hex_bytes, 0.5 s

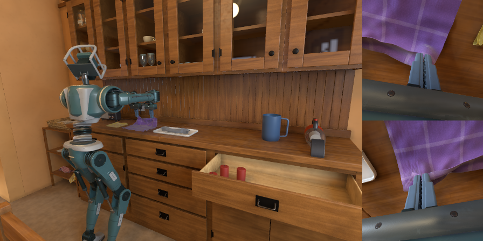R -278 316 1788, 5 99 9, -86 0 52, 2. L -435 317 1882, 6 99 9, -85 0 52, 2. Base. Camera 599, -1 20 98, 100 3 0

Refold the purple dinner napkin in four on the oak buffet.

99480284B7F18DF7FFF9397383584B82491281DF95800800800
